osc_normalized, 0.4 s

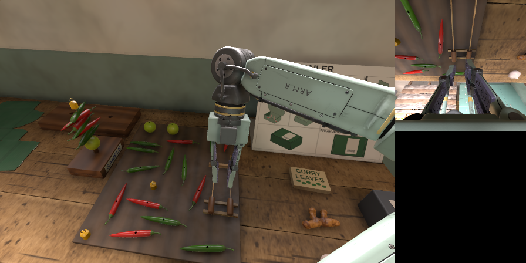R 529 -6 979, -35 -1 -94, 2 -100 0, 21. Base. Camera 240 12 1357, 75 11 -65, 15 -99 0

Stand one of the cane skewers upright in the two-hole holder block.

[0.133, -0.154, -0.210, 0.010, 0.000, -0.011, 0.64, 0.000, 0.000, 0.000]
